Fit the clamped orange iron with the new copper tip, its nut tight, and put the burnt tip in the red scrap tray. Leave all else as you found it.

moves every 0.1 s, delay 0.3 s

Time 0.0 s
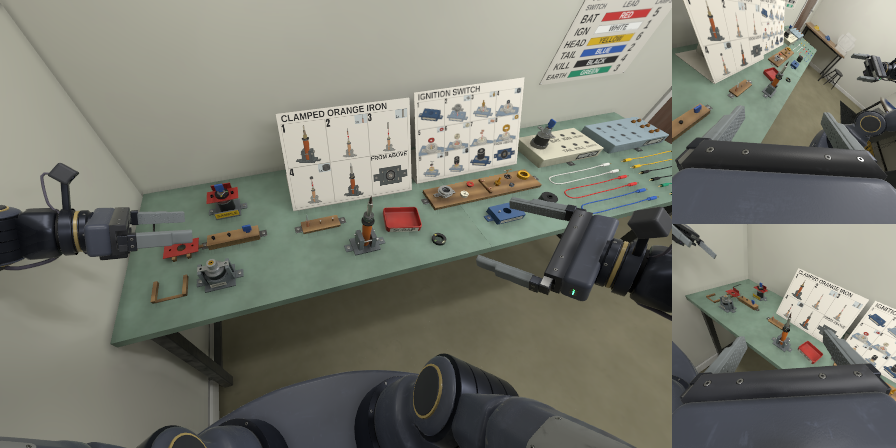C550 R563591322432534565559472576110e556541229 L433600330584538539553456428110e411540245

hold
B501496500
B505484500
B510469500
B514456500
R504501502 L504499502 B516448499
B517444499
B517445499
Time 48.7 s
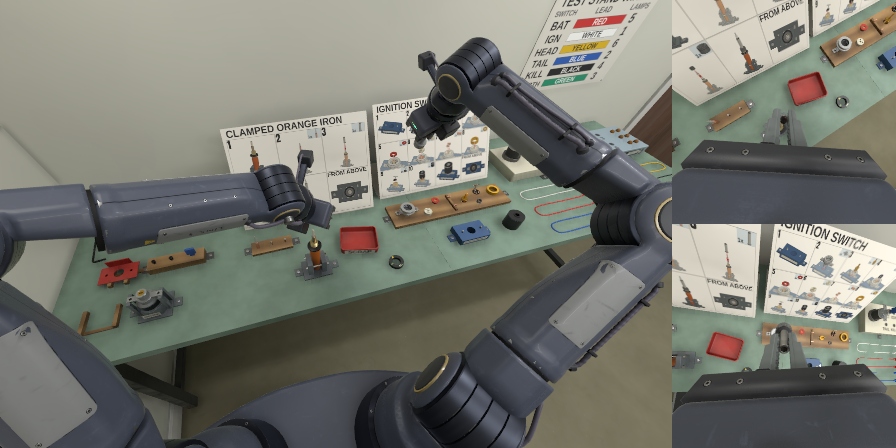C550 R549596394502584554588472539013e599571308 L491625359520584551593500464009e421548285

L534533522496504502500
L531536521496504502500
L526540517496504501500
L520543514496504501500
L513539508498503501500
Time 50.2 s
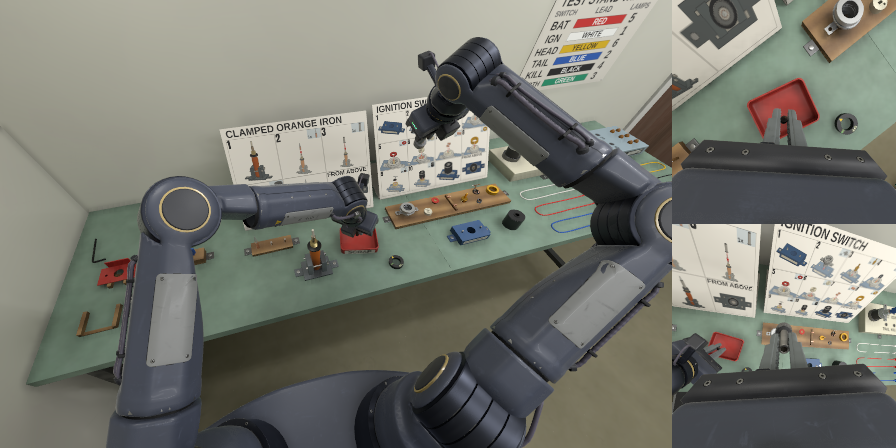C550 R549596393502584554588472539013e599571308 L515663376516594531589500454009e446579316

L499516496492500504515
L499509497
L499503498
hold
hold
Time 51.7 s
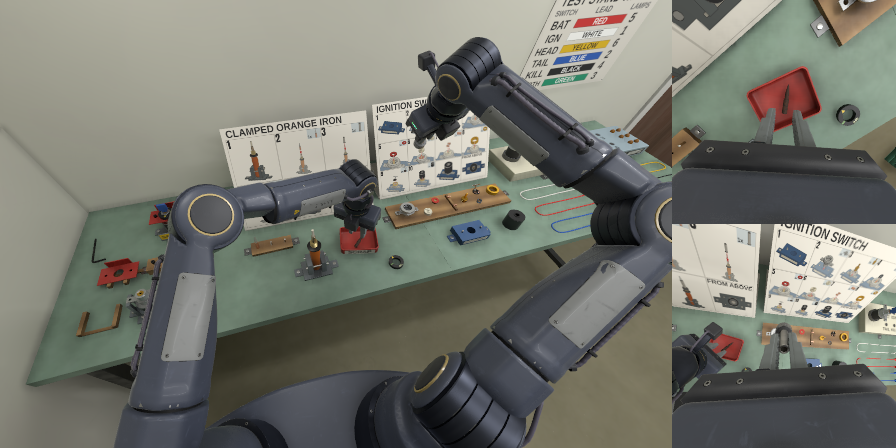C550 R549597393502584554588472539013e599571307 L513656374508598518590501457024e449579316

L464456493506493498500
L456465491506494498500
L450473490506493499500
L447483489505493499500
L445490489505493499500
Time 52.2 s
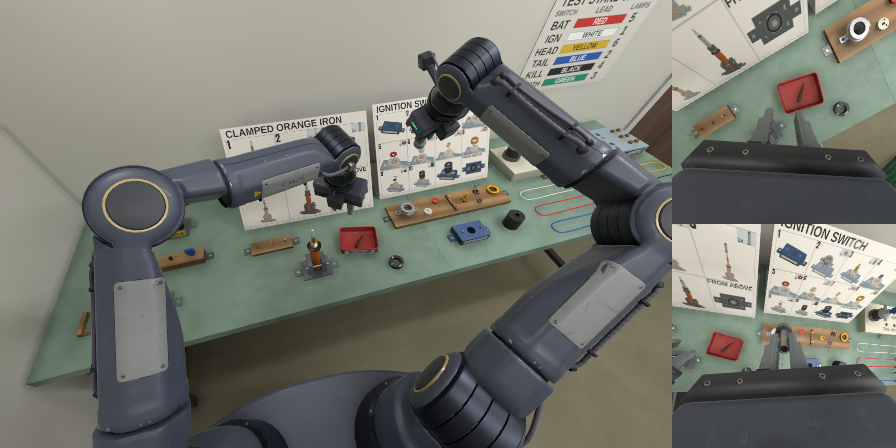C550 R549597393502584554588472539013e599571308 L498632372508595530595502469030e434562305

L442495488506493499500
L443498488506494499500
L443500488506494499500
L444504489506493498500
L446515491506493498500
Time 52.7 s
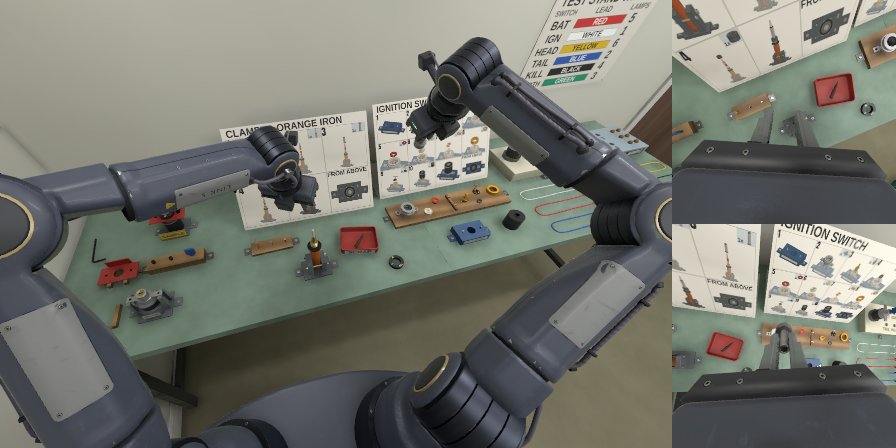C550 R549596394502584554588472539013e599571308 L470627366505591540598503481030e416553287

L452526494506493499500
L463539498506493499500
L475547502506493499500
L487552504505494499500
L496551505505494499500
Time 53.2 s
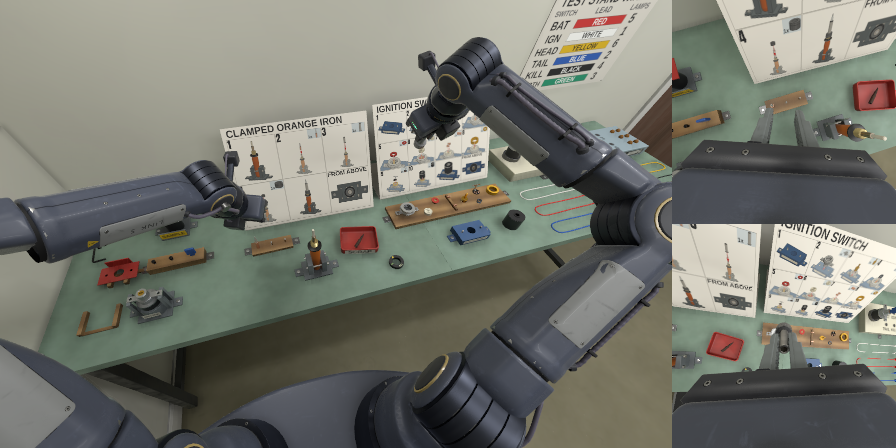C550 R549596394502584554588472539013e599571308 L445637363502586551600502493030e407550275

L500544504505495499500
L501534503504497499500
L500519502
hold
hold
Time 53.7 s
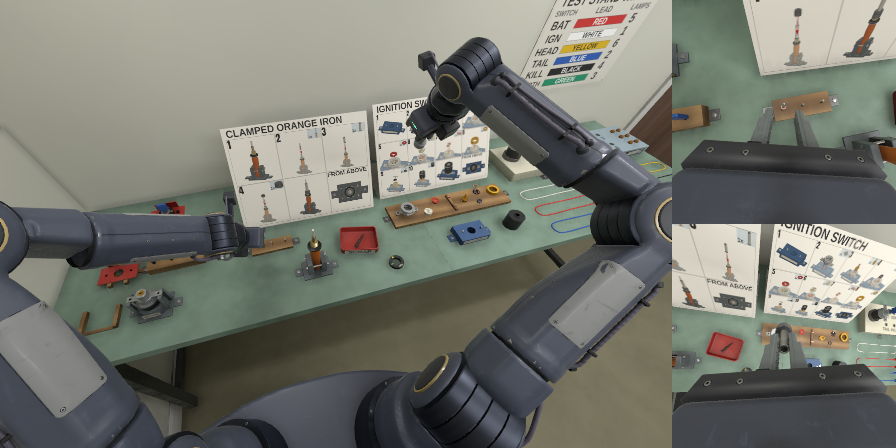C550 R549597394502584554588472539013e599571308 L442661366499582557600500502030e410556288

hold
hold
L499509506
L498518512
L498521514
L499515510
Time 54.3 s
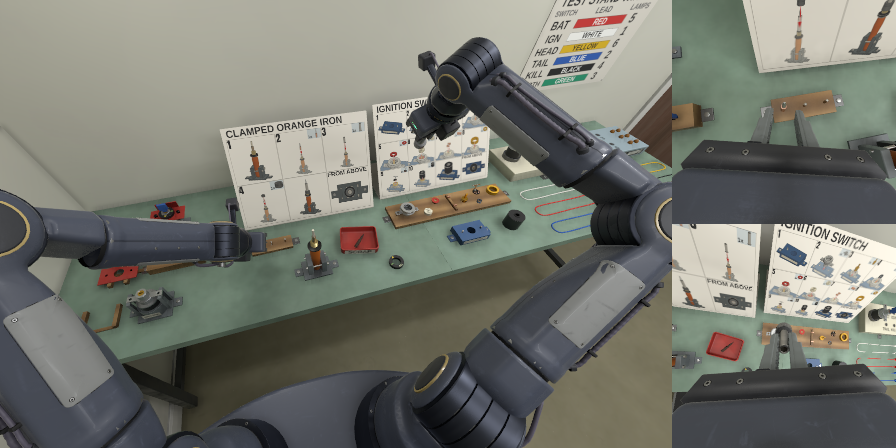C550 R549596394502584554588472539013e599571308 L442663366499582558600500502030e410558291

L500508505
L499503502
hold
L500499499500500500470
L500499498
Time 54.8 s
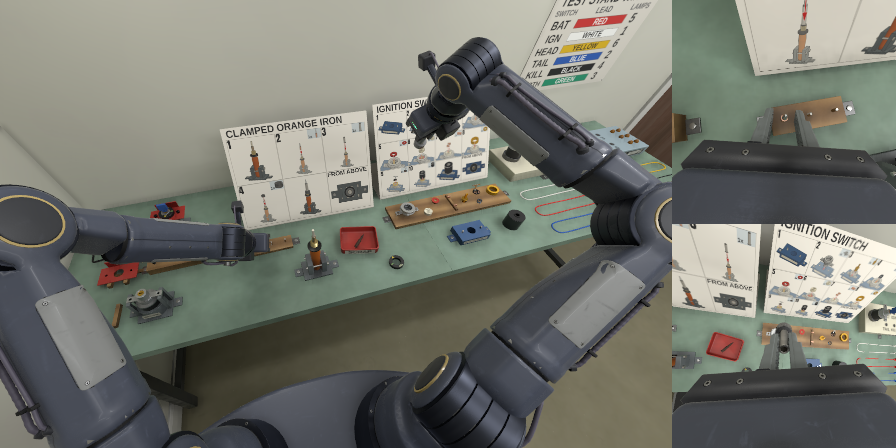C550 R549596393502584554588472539013e599571308 L442671372499582558600500502030e410564297

hold
hold
hold
hold
hold
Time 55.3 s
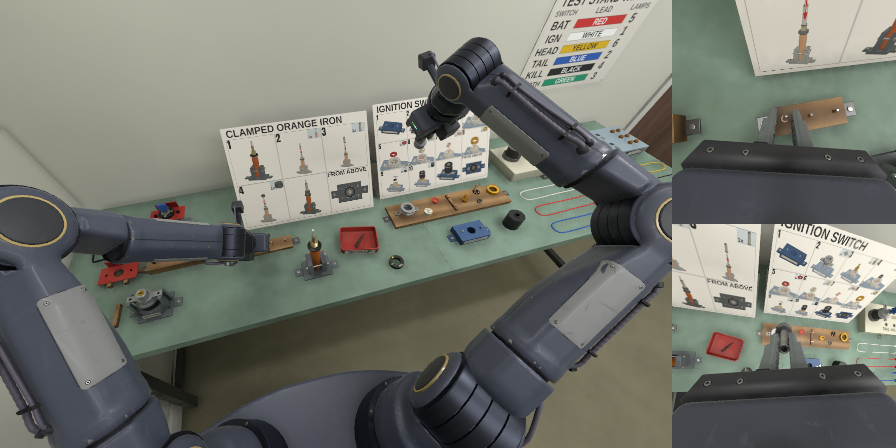C550 R549596394502584554588472539013e599571308 L442671372499582558600500502010e410564297

hold
L500488499
L501474499e502485487
L503459498500502500500
L508453496500505500500
L518450493500507500500
L527451489500509500500
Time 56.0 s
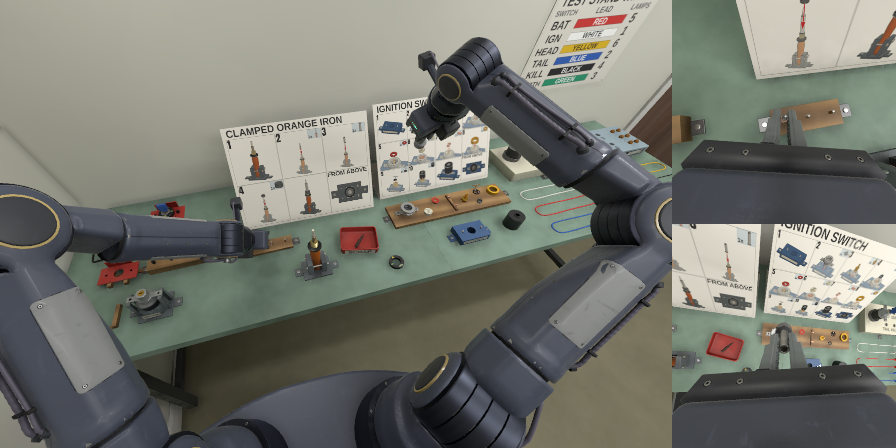C550 R549597393502584554588472539013e599571307 L442664371499582558600500502009e410559291

L532453487500510500500
L533453487500510500500
L535456487500510500500
L538458486500510500500
L542466483500509500500
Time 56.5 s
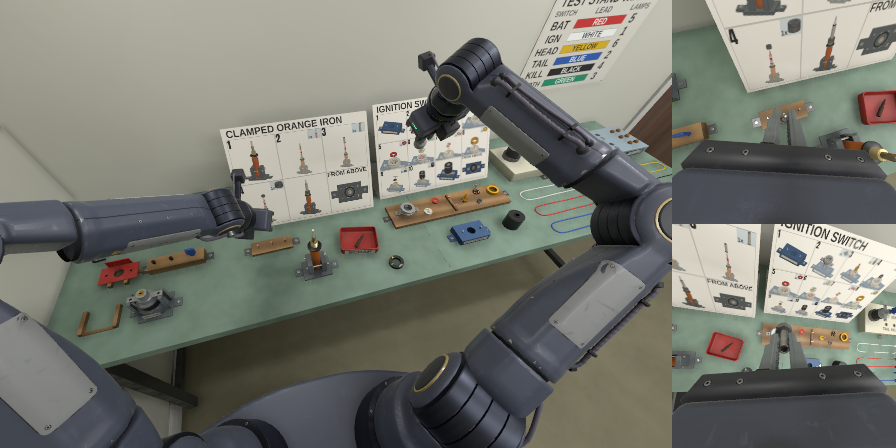C550 R549597394502584554588472539013e599571308 L454639367507582557599500488009e411549278

L547474481500510500500
L548489481500509500500
L544503483500507500500
L529514488500504500500
L514519493
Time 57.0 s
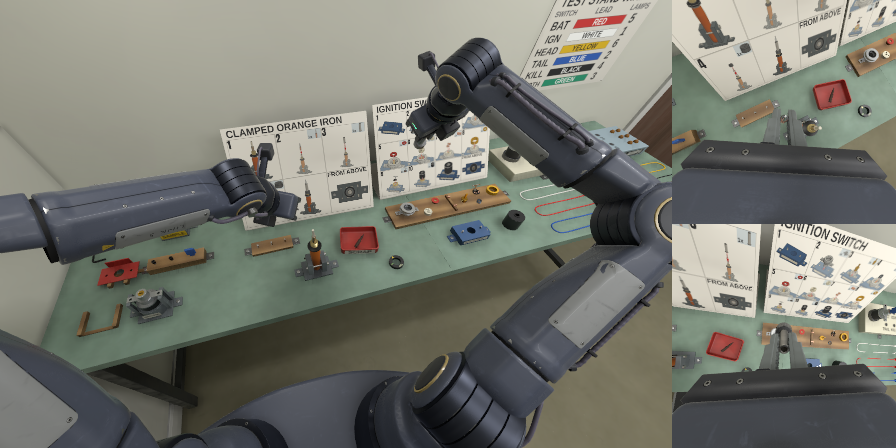C550 R549597394502584554588472539013e599571308 L475622360516582556596501471009e415546275

L503513497
L500505499
hold
hold
L499500499
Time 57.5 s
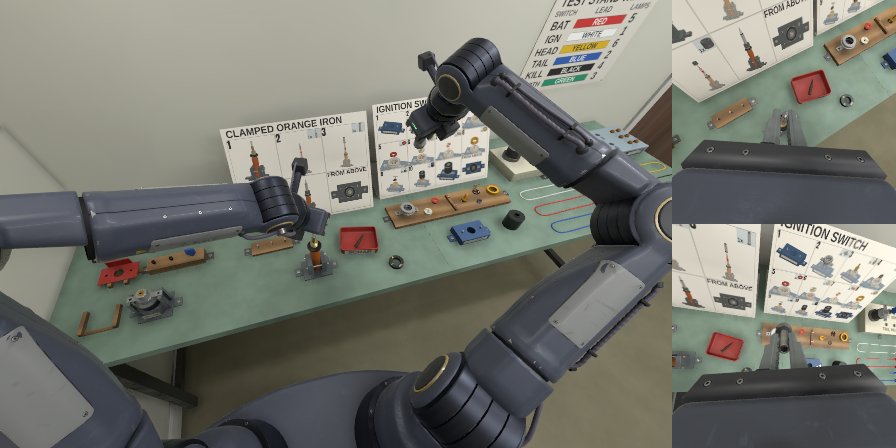C550 R549597394502584554588472539013e599571308 L486628356519582555594501466009e419546280

L499502498
L499503498
L499504499
L499504499
L499504499
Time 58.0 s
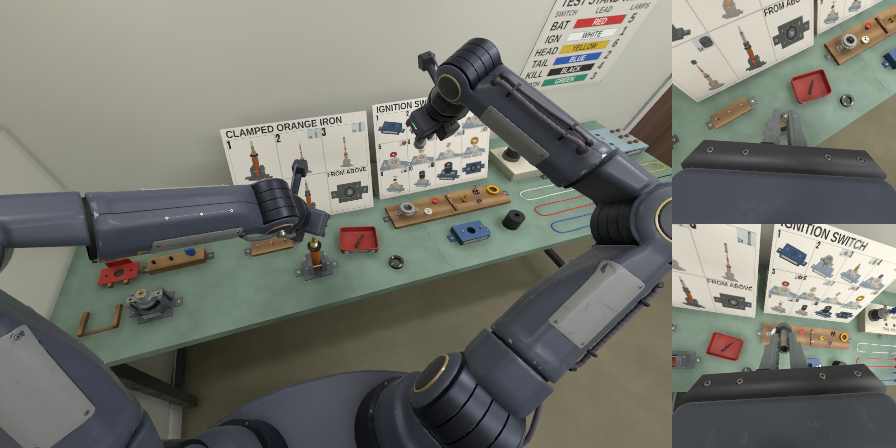C550 R549597394502584554588472539013e599571308 L486629356519582554594500466009e419547280

hold
hold
hold
L499504499
L499509499
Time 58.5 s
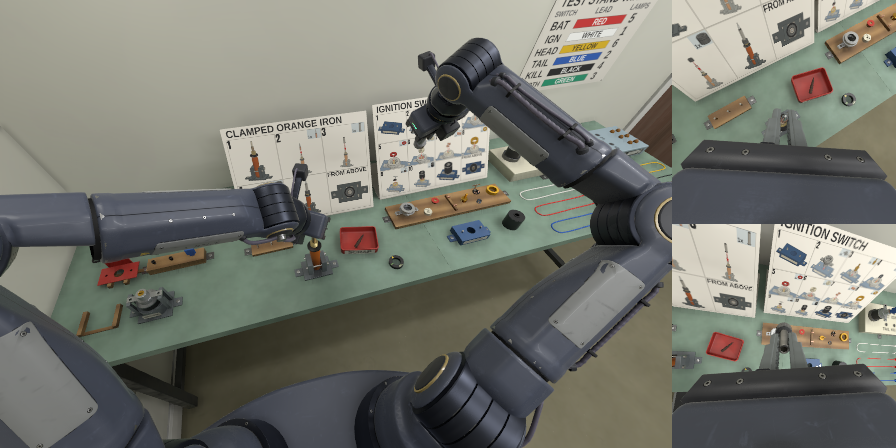C550 R549597394502584554588472539013e599571308 L486631356519582554594500466009e420547281

L499512499
L499511499500500500521
L499507499
hold
hold
hold
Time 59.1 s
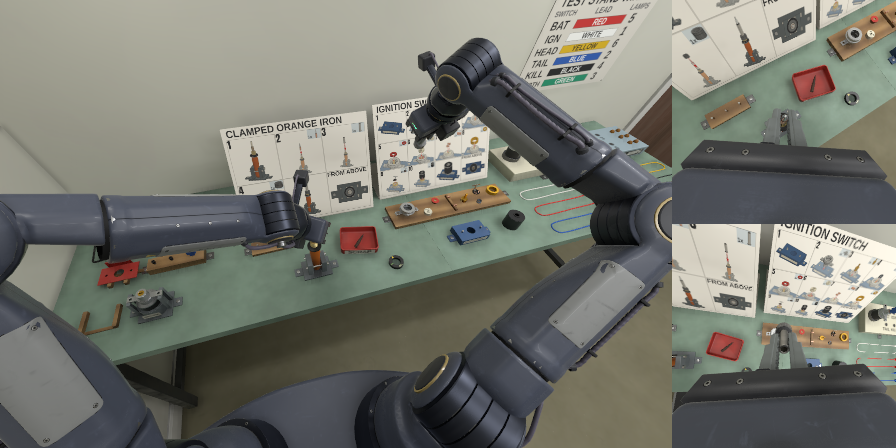C550 R549597394502584554588472539013e599571308 L486635356519582554594501466010e421548283

hold
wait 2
R487501491497497499500 L497490493
R474503483494493498500 L494480486
R461504476491490497500e486498515 L487471480
R456506472489488497500e482500519 L479470479500500500516
